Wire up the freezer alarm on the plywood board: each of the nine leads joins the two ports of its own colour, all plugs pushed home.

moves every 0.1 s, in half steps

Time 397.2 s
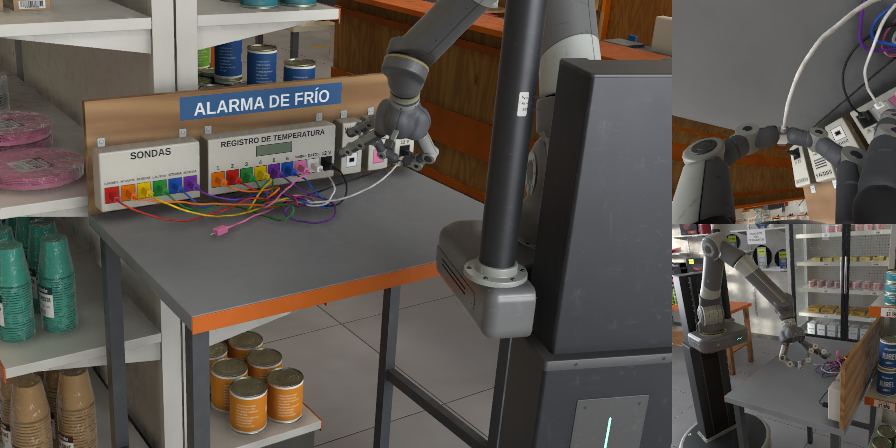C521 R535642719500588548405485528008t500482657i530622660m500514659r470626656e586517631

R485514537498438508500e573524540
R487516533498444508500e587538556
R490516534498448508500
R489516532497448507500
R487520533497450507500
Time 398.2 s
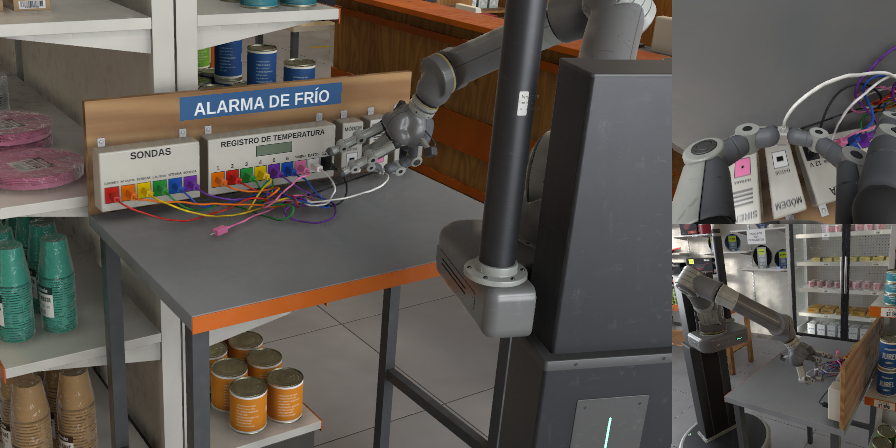C521 R526653735458587525418475448008t500482657i530622660m500514659r470626656e622549659

R499508503
hold
hold
hold
R488500519505500497500
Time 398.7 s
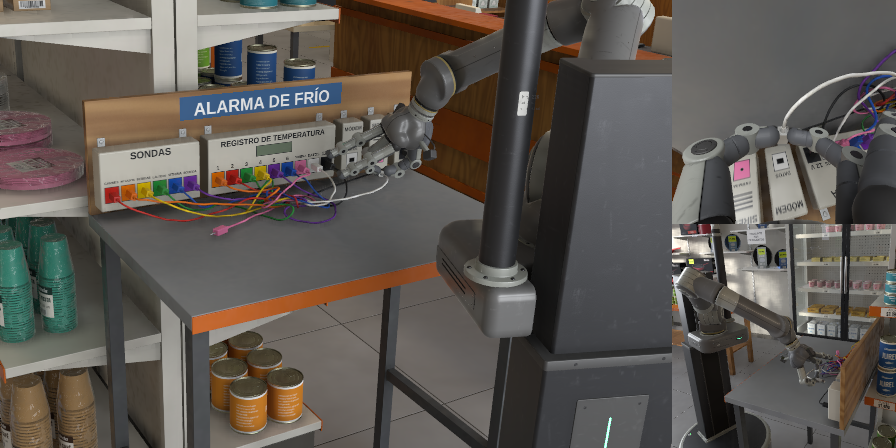C521 R526654736458587526418476448008t500482657i530622660m500514659r470626656e622549660

R475502540512498493500
R465502551516496493500
R466502553518498491500
R472502547518498487500
R476500538517498485500
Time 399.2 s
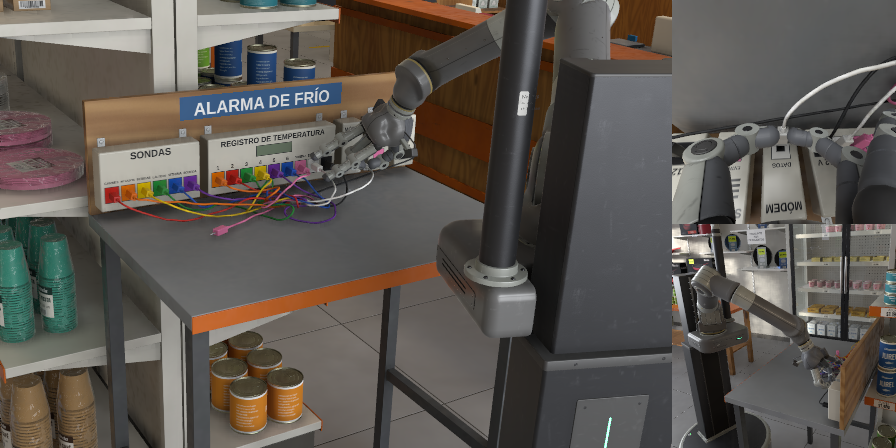C521 R518655750465586538418492443008t500482657i530622660m500514659r470626656e607549664

R482498525513500487500
R489498516507502491500
R491498517
R491500517502500499500
R488498519
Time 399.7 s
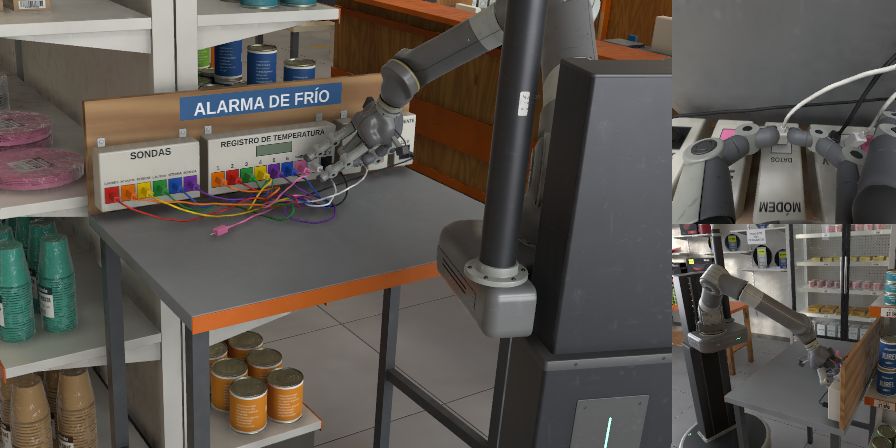C521 R515655754470586542418499443008t500482657i530622660m500514659r470626656e599548665

R486500523
R484500524
R483502526
Ri500502498
Rr500498501
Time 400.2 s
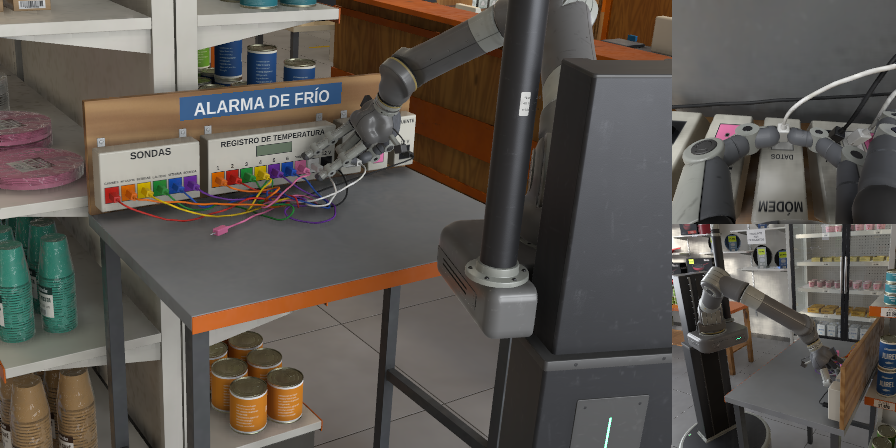C521 R514654756469585542419499442008t500482657i530622659m500514659r470627655e598551667

Rr500497502
R489502516
Rr500496504
R485502518
R483502522e488518512
hold
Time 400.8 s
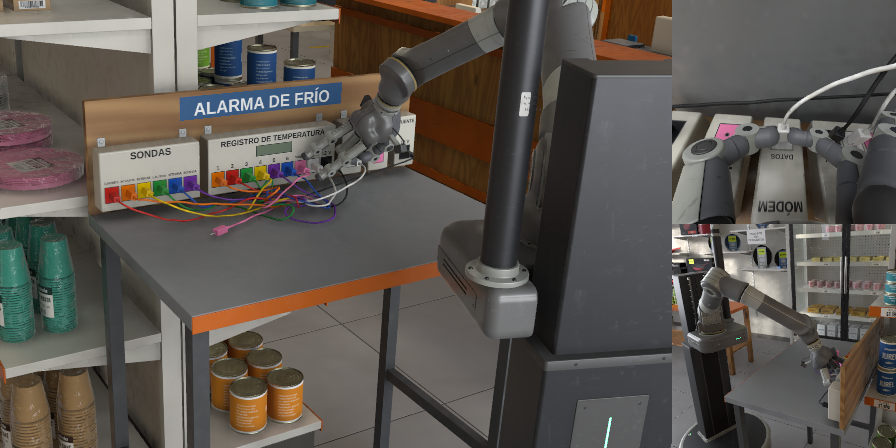C521 R514654756469586541419499442008t500482657i530622660m500514659r470627655e599552667

hold
hold
R484502521t500493502i500505495m500507501r500497503
R486502520t500492502m500511501
R489502516t500491502i500506494m500512502
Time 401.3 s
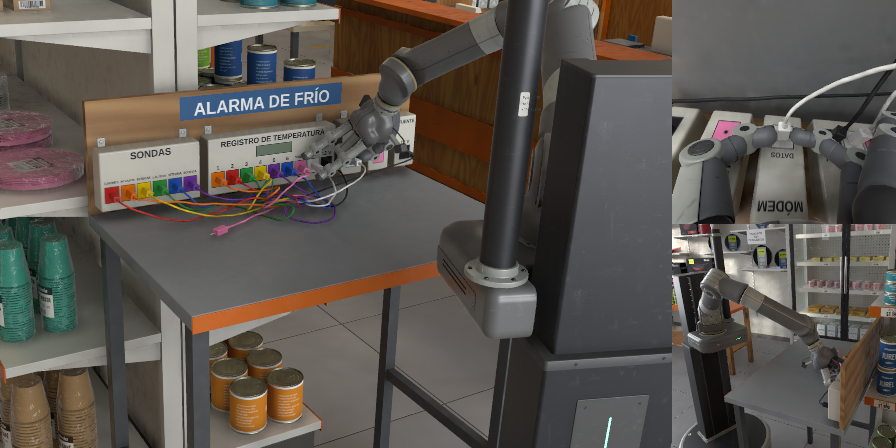C521 R513654758468585541421499439020t500478658i530623659m500520660r470628654e599553668

R491502508t500495501i500506494r500495504
R492500502t500499500i500506494m500501500r500494506
R496500500t500501500i500505494m500497500r500494506
R497498499494512501500i500504495r500494506
R500496496493510504500t500501500i500500499
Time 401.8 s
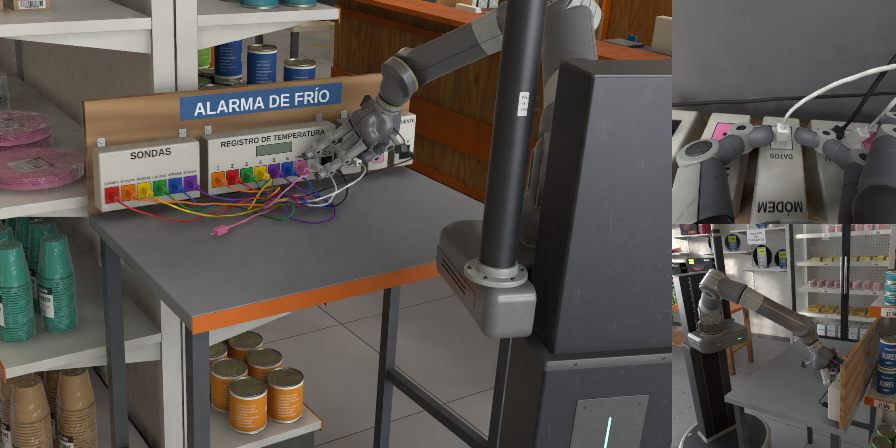C521 R513654756467585540420497440023t500476658i530625657m500522660r470625657e601553668

R505488492490508511500i500500499r500494505
R512476486489506516500i500501499r500494505
R519466473488506519500
R520460460488510519500i500503497r500503498
R512460446492522514500i500505496r500505496
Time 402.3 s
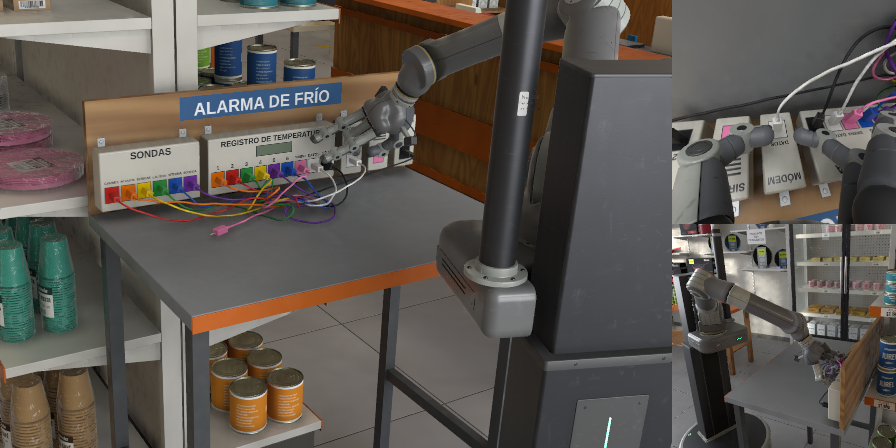C521 R517646749457583535418480447023t500476658i530621661m500522660r470621661e613551664

R504466437495536508500r500505496
R495480438497542502500
R492490447499542498500r500501499
R491496454499542498500
R490494455499542498500e407448441
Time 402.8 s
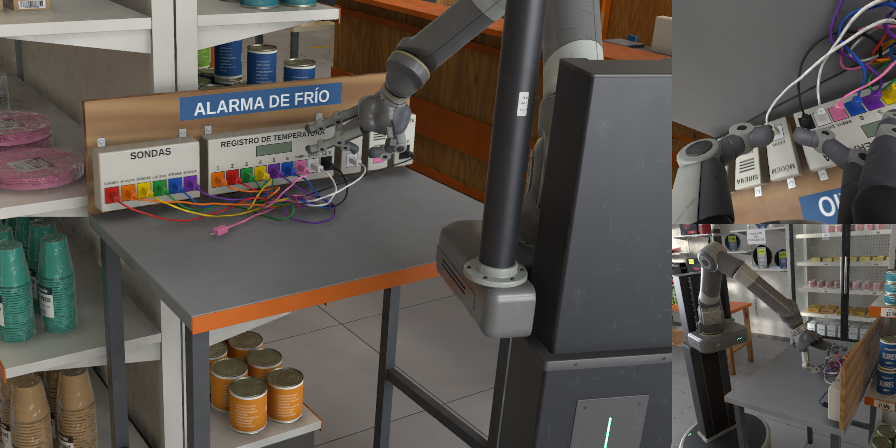C521 R516642734472583548404477483022t500476658i530623658m500522660r470623658e593527646

R489494453500544496500e422464451
R487496454500546496500r500502498
R485498455498546497500
R480498451498552497500
R473500444498566497500
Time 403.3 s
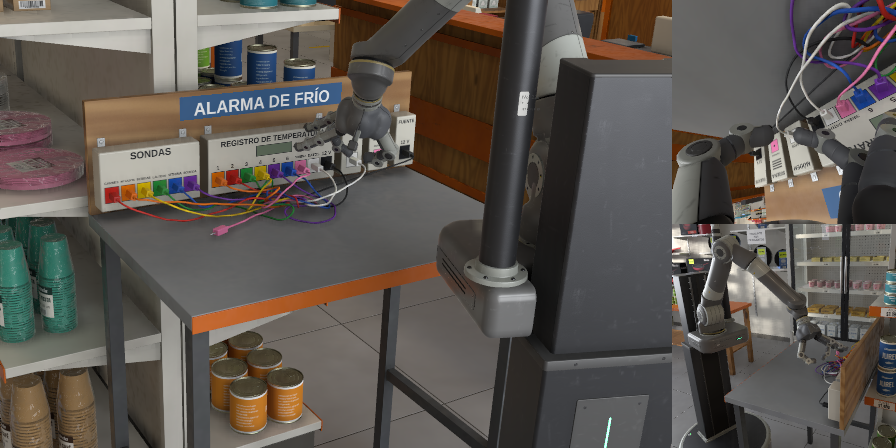C521 R513641721499584555406480529022t500476658i530623658m500522660r470623659e575521635

R466500439497578495500
R460502440497584495500
R455502443497586495500
R452502447495586496500
R449504449493586497500
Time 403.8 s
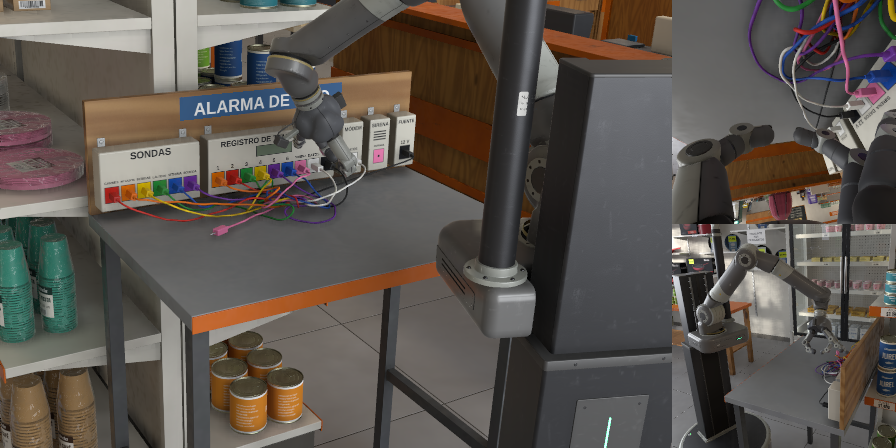C521 R502640705540585536456483588022t500476658i530623658m500522660r470623659e551531637

R450506451493586497500e418580530
R448506452493586500500
R449504453494586501500
R450502455494586501500
R450504455494586501500
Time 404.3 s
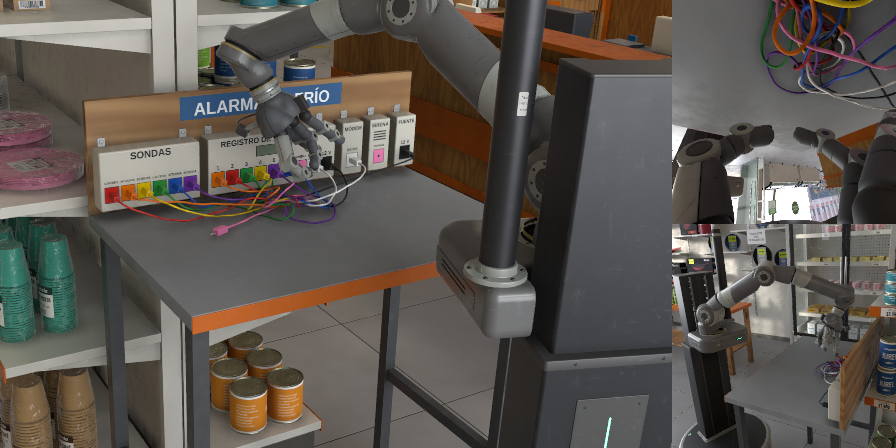C521 R488640691551586492536487592022t500476658i530623658m500522660r470623659e532551643

R448504456492586502500
R447504457493586504500
R446504460496584505500e507532528
R444504468496580505500
R443504478497578507500
